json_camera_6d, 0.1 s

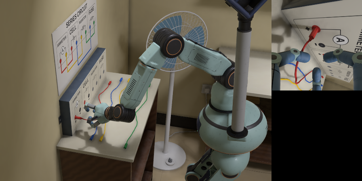R -217 107 1731, -67 4 75, 11 -98 15, 29, tips 0 -23 133, 19 11 133, -20 11 133. Base. Camera 1122, 2 -84 -54
{"arm": {"position": [-0.217, 0.107, 1.731], "rotation": [-0.738, -0.186, -0.649, 0.113, -0.982, 0.153], "gripper": 0.029, "thumb": [0.000, -0.023, 0.133], "index": [0.019, 0.011, 0.133], "middle": [-0.020, 0.011, 0.133]}, "base": [0.000, 0.000, 0.000]}

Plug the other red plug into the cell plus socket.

{"arm": {"position": [-0.199, 0.087, 1.748], "rotation": [-0.725, -0.370, -0.581, 0.258, -0.928, 0.269], "gripper": 0.065, "thumb": [0.000, -0.039, 0.143], "index": [0.037, 0.021, 0.145], "middle": [-0.037, 0.021, 0.145]}, "base": [0.000, 0.000, 0.000]}
